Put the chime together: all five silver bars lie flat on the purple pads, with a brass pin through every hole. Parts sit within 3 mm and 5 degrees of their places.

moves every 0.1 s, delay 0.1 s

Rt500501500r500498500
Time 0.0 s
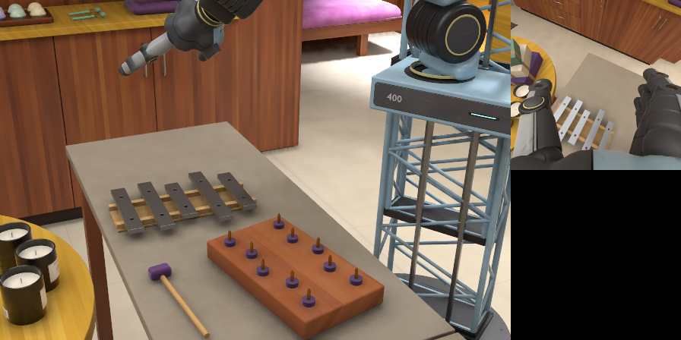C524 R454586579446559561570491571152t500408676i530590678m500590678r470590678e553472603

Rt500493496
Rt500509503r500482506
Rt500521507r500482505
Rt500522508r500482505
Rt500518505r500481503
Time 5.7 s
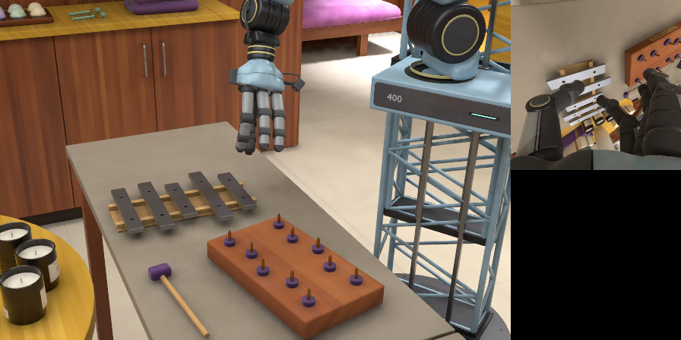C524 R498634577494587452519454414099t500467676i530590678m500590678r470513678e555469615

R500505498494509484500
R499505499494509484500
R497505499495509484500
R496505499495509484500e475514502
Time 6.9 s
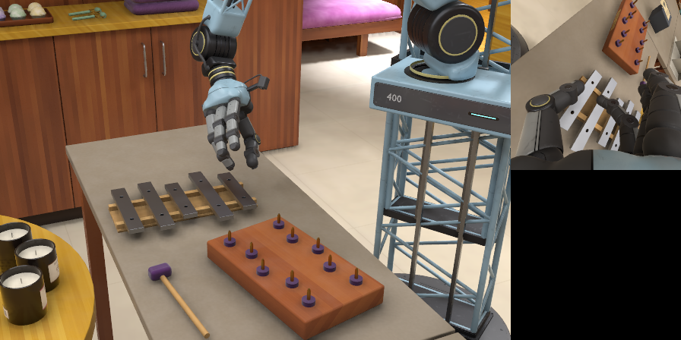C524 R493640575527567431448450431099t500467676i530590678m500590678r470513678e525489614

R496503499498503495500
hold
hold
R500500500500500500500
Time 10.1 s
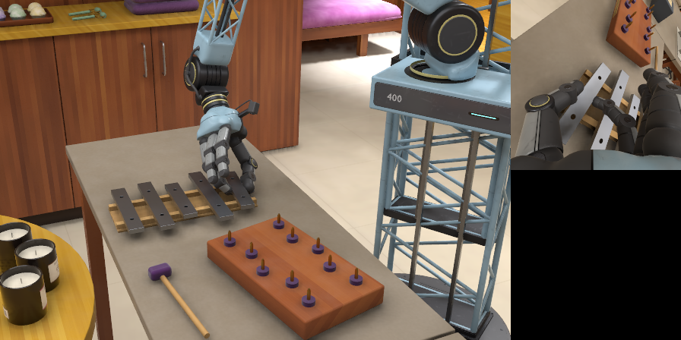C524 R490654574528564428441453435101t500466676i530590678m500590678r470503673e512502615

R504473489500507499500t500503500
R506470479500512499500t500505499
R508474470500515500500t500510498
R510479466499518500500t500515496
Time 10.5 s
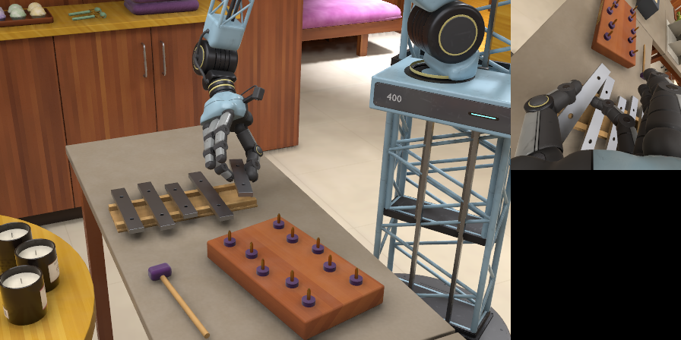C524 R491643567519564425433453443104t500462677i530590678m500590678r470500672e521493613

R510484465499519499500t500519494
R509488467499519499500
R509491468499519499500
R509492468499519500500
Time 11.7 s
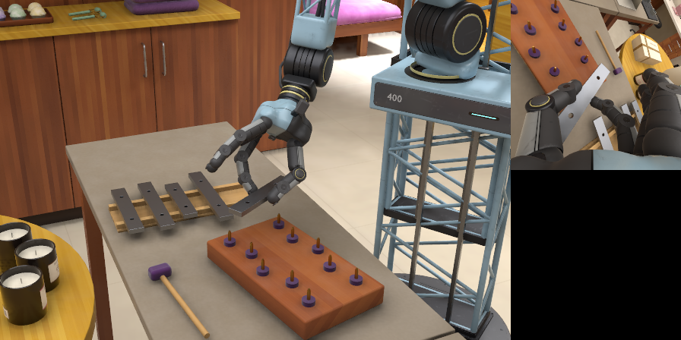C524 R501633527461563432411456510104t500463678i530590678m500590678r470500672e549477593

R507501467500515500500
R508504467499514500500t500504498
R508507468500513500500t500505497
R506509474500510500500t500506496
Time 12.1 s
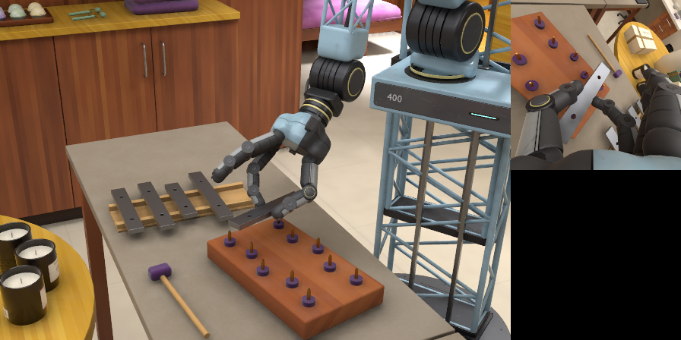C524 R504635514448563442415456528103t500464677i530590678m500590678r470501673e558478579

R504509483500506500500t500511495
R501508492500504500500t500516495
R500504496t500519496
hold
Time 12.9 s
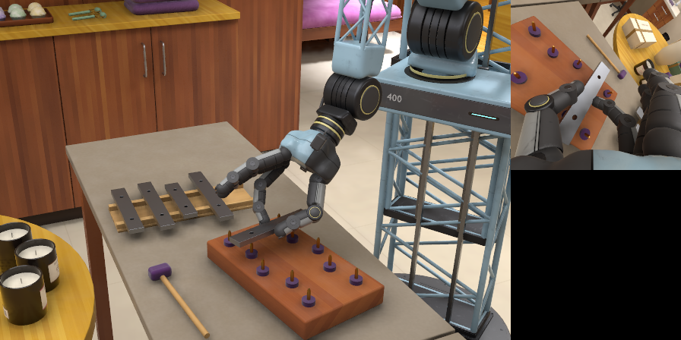C524 R505639507443563447418456536100t500467675i530590678m500590678r470503673e561483568

R501500500501502501500
R502503499502505503500t500503502
R503505499502505503500t500509500
R501505500t500515498
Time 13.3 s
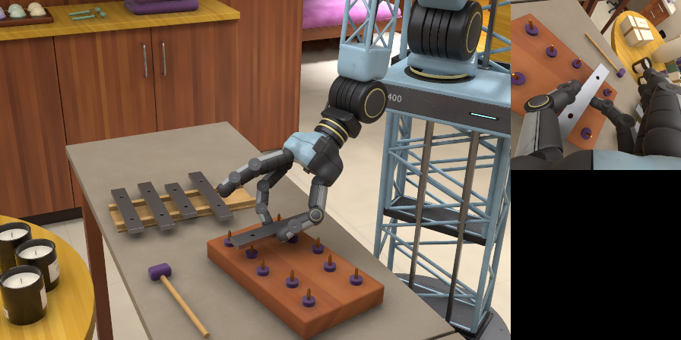C524 R505640507440562450420454539106t500461678i530590678m500590678r470499672e563483565

R500505501t500520494
R500506501
R501506500499500500500
R500505500498500499500t500503498
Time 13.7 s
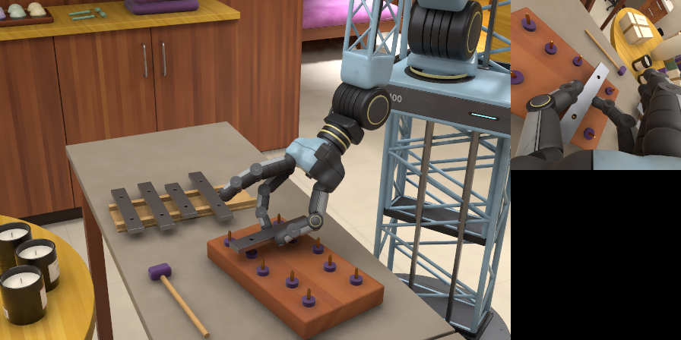C524 R505642508439562451421453539101t500466677i530590678m500590678r470502673e563485562

R499505501t500503497
R500505500498500499500t500505497
R500504500498500499500t500509496
R500499500500500500500t500513496
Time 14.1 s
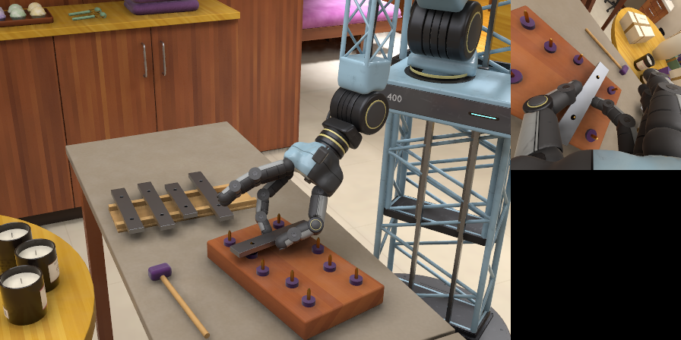C524 R505644508439562450421455541103t500464676i530590678m500590678r470501672e560487561

R501498499500500500500t500516497
hold
R500499500t500504501
Rt500505501
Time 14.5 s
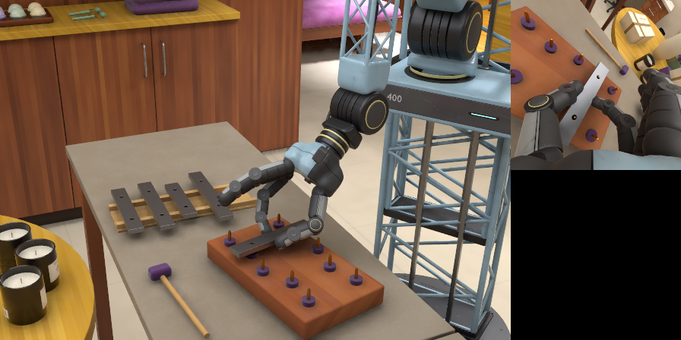C524 R505644508439562450421455541101t500465676i530590678m500590678r470502672e560487561

Rt500507500
Rt500512499
R500502500497500499500t500515497
R500503500494500498500t500518495
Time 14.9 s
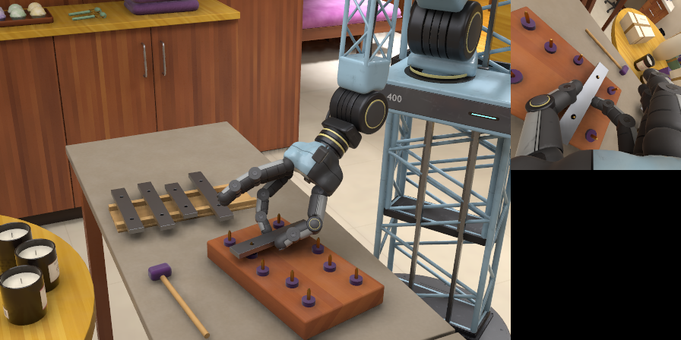C524 R505644508440561449420455541103t500464678i530590678m500590678r470501672e560487561

R500504500495500498500
R500503500
R500502500t500501499
Rt500501498
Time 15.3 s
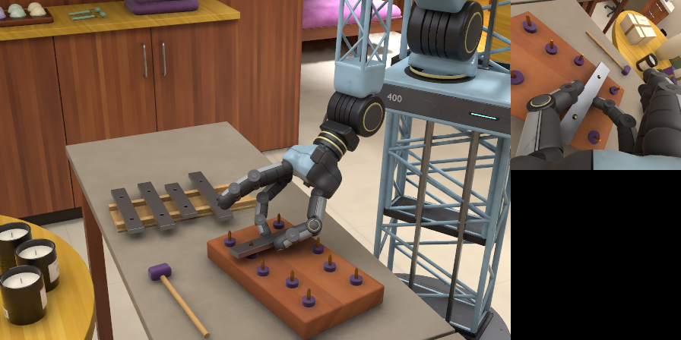C524 R505645508441560446420459543100t500467677i530590678m500590678r470503673e556489562

Rt500503497
Rt500507496
Rt500508496r500510505
Rt500510497r500515507
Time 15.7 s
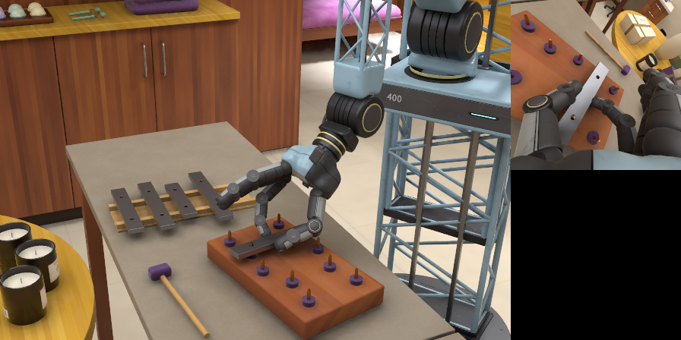C524 R504646508440560446420459543103t500464675i530590678m500590678r470501672e555489561

Rt500511498r500516507
Rt500508500r500515505
Rt500504502r500503501
Rt500499503r500496499
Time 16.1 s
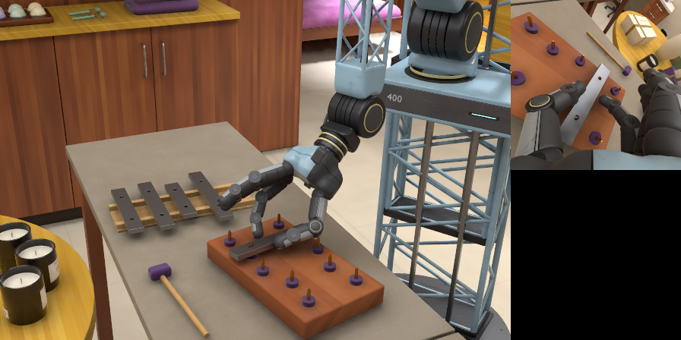C524 R505646507441560446419459543097t500470674i530590678m500590678r470519680e556489561

Rt500495504r500492498
R498501501t500492503
Rt500491501
Rt500493498
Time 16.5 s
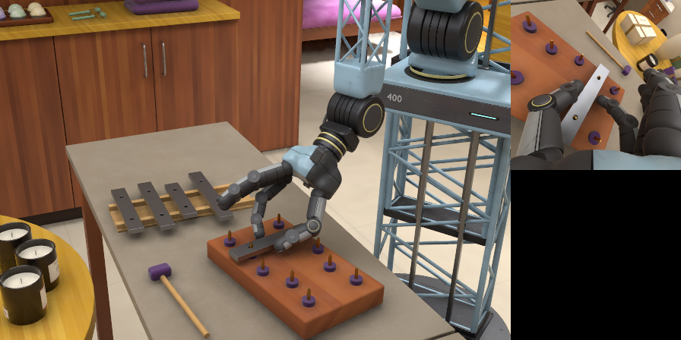C524 R505646508441560446420459543102t500464678i530590678m500590678r470513678e555489561

Rt500500498
Rt500503498
Rt500504499
R500499500r500501500
R501492499t500502500
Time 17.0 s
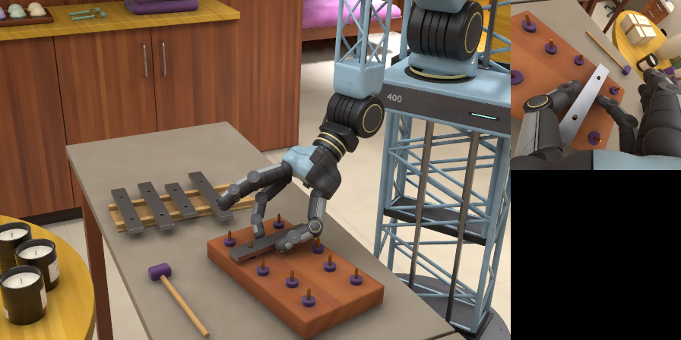C524 R505646508441560446420459543103t500463676i530590678m500590678r470512678e555490561

R501483500
R497475507499496500500
R492472517500491500500
R487478525500487501500
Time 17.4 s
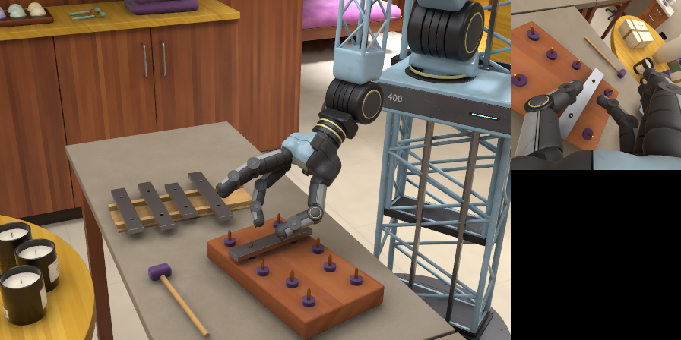C524 R504638509443559443418459540102t500465676i530590678m500590678r470513678e558484567

R486486528500485501500
R485493528500485501500
R485496530500485501500
R486498529500484501500
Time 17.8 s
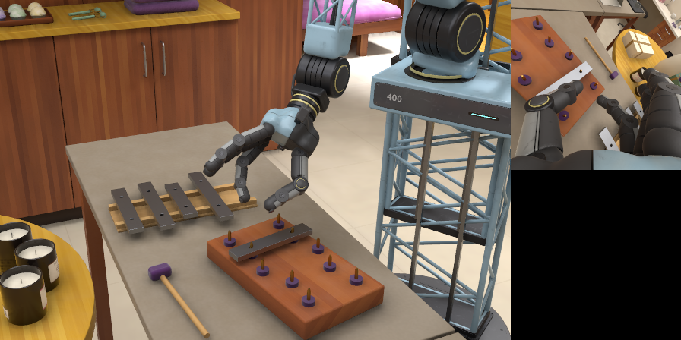C524 R499632521455559433412458522102t500465676i530590678m500590678r470513678e552479584

R486500528500483501500
R486501527500483501500
R486501527500483501500
R486502527500482501500
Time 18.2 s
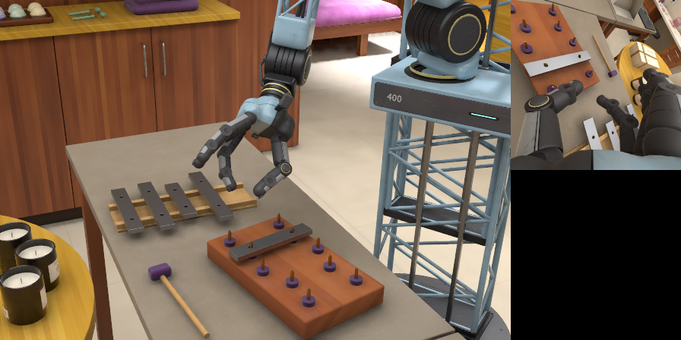C524 R493632532471558424410456500102t500465676i530590678m500590678r470513678e543479598

R485504527500482501500
R485505527501482501500
R485506528501482501500
R485506528500482501500
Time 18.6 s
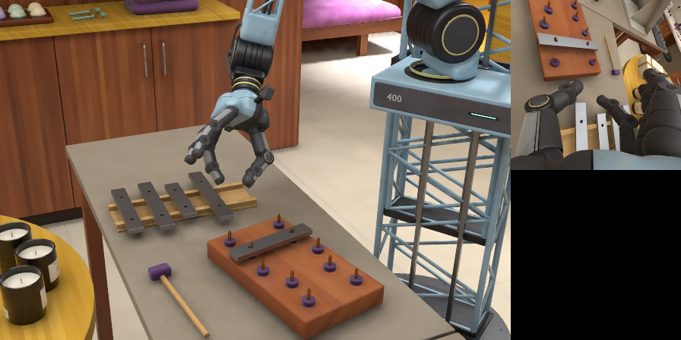C524 R488633544490559420414454477102t500465676i530590678m500590678r470513678e534483608

R484508528500481501500
R485510528500481501500
R484512529500482501500
R484515531501482502500
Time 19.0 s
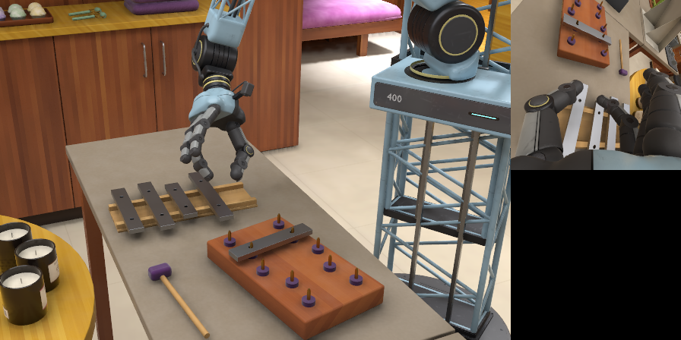C524 R482637556512558420425452454102t500465676i530590678m500590678r470513678e524490613

R485517528501484502500
R488519522500488501500
R492518514500492500500
R496515507500495500500
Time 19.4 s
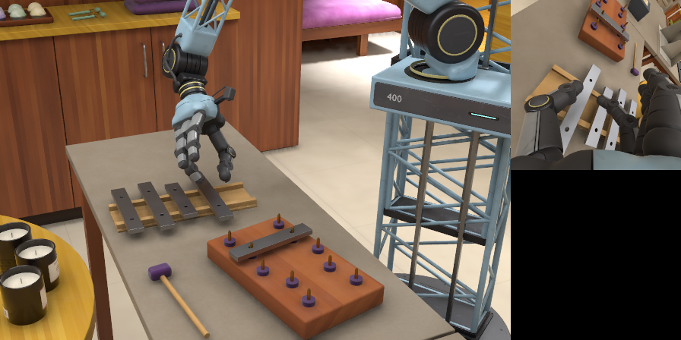C524 R477645567527559424437451439102t500465676i530590678m500590678r470513678e514500615

R499509502500497500500
R500504501
hold
R500500500
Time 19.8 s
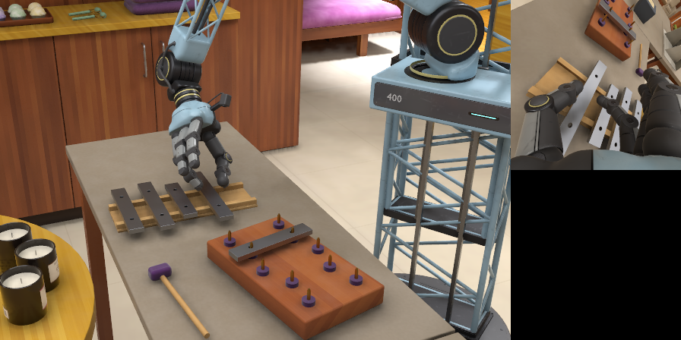C524 R476648569530559425440451437102t500465676i530590678m500590678r470513678e510505615

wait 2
R500506500501500501500
R500513500502499502500
R500515499
R499512500
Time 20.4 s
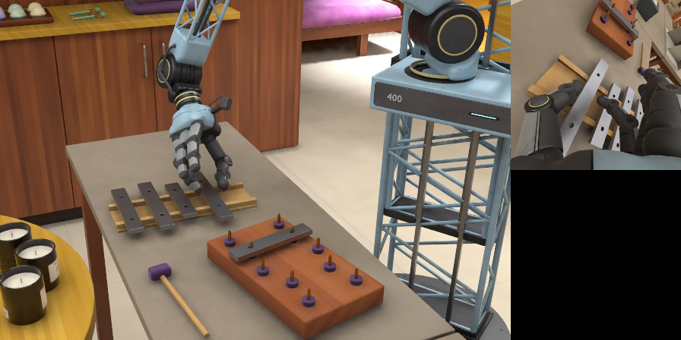C524 R476651569530560426441451436102t500465676i530590678m500590678r470513678e509506614

R500507500
R500503500
hold
R500500500
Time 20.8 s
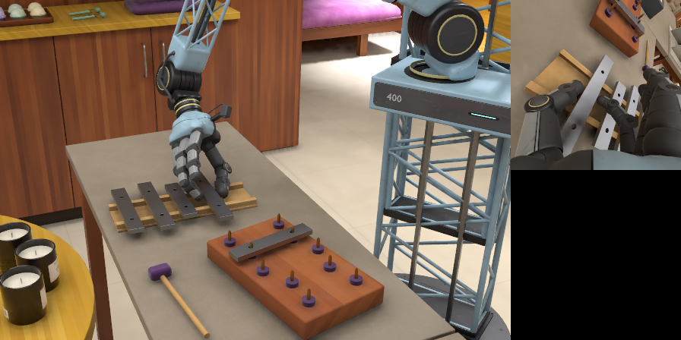C524 R476655568530561426441451436102t500465676i530590678m500590678r470513678e507508614

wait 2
Rt500502500r500486494
Rr500484493
Rr500484493
Rt500503499r500485492
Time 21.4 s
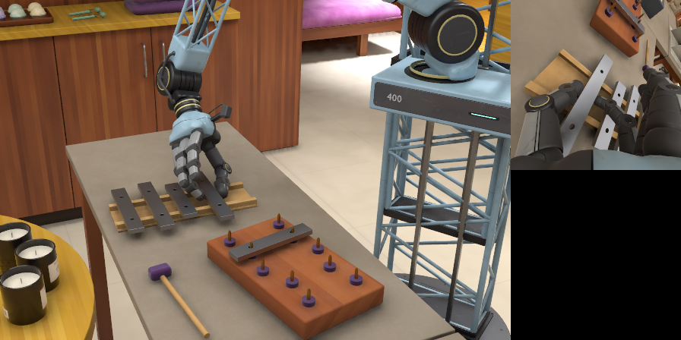C524 R476655568530561426441451436101t500465676i530590678m500590678r470505675e507508614

Rt500506498r500485491
Rt500509498r500486492
Rt500513497
Rt500516496
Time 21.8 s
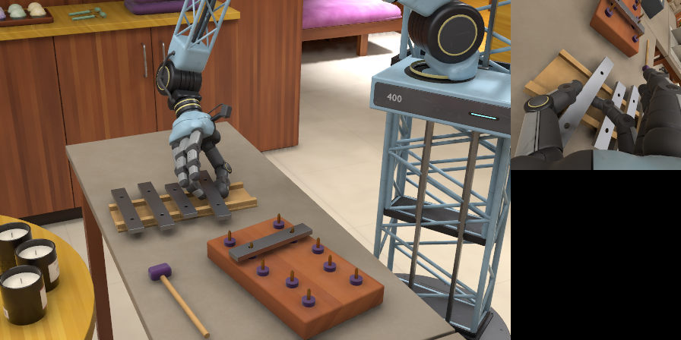C524 R476654568530561427441451436103t500464676i530590678m500590678r470501673e507508613

Rt500518495
hold
hold
R500491500500501500500
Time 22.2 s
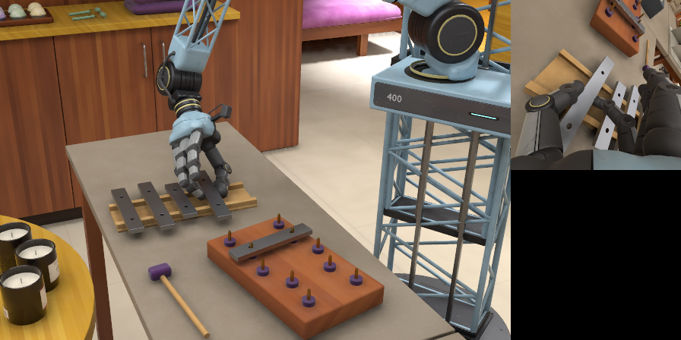C524 R476655569530561426441451436100t500467676i530590678m500590678r470503674e507508614

R501482498500502500500
R506474490500505500500
R512471480500509500500
R517474471500514500500
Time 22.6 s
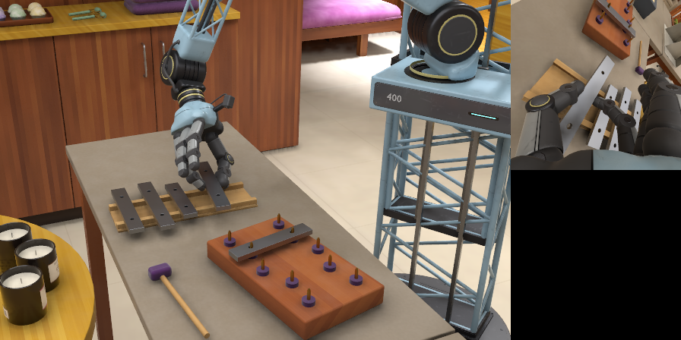C524 R477647566525561425437451439099t500467676i530590678m500590678r470504674e512503613

R520479466499517499500
R521485464499517499500e527476496
R520488465499517500500e525479495
R519490467500518500500
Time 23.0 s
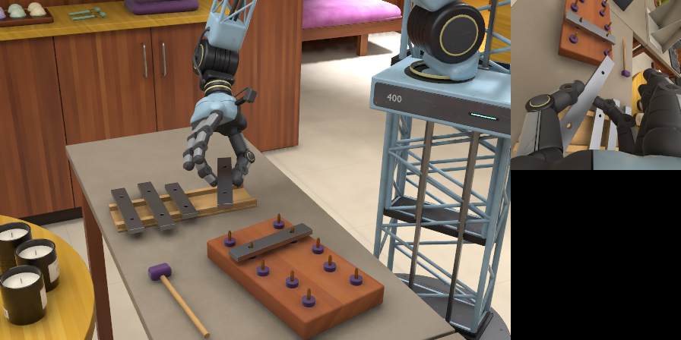C524 R485638551507560421424451456099t500467676i530590678m500590678r470504674e524491610

R518492468500518500500
R518494470500517500500
R517495471499517500500
R517496471499516500500
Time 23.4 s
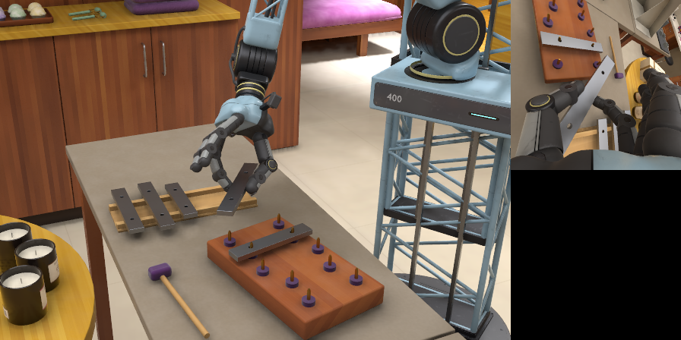C524 R492635537486560422415452478099t500468676i530590678m500590678r470504674e534483605

R516497472500516500500
R515497472500515500500
R515498472500515500500
R515498472500515500500
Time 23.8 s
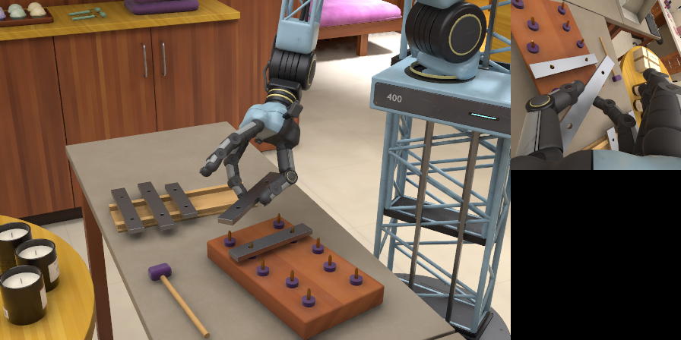C524 R498634525468560427412452498099t500468676i530590678m500590678r470504674e542480596

R516499471500515500500
R515499471500514500500
R515501470500514500500
R516502468499514500500
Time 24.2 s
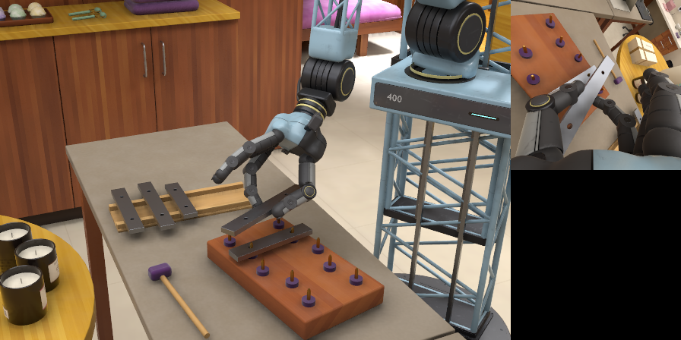C524 R504634514454561435414453517099t500468676i530590678m500590678r470504674e552479583

R517503467499513500500
R516505468500511501500
R514507472500510501500
R510508479500507500500
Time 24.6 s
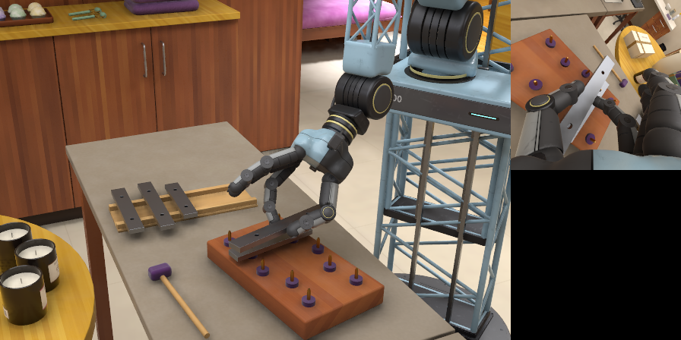C524 R511636501443560444418452532099t500468676i530590678m500590678r470504674e562482568

R506509488500504500500
R502505495500502500500
R501503498500501500500
hold
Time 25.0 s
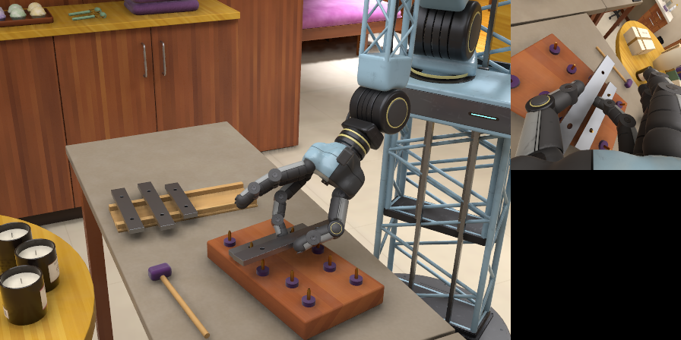C524 R513639496440560448420453537099t500468676i530590678m500590678r470504674e566485560

hold
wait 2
R500500500500501500500
R501502500501502500500
R502503500502502501500
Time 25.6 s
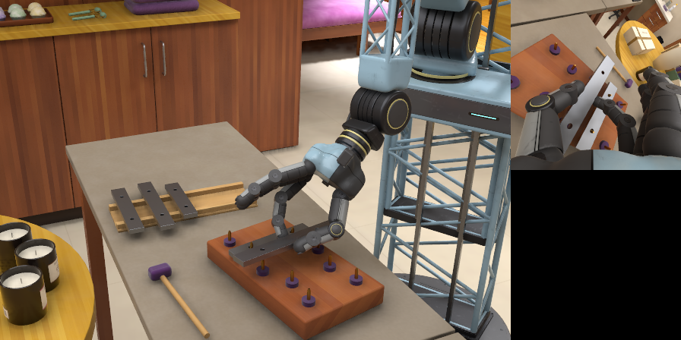C524 R513640496439560448421453538099t500468676i530590678m500590678r470504674e566486560

R501504500
R500505500
R500506501500500499500
R500506501499500499500
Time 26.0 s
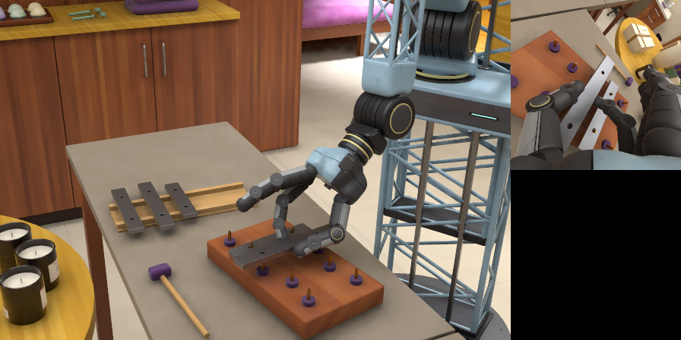C524 R513642496438561450422451539099t500468676i530590678m500590678r470504674e567487557

R500505500
R500505500499500499500
R500504500498500499500
R500503501
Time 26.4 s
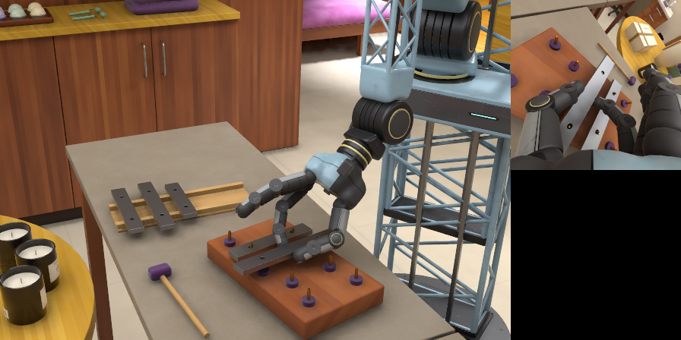C524 R513644496439561450421453539099t500468676i530590678m500590678r470504674e565489556

R500502501
R500502501
hold
hold
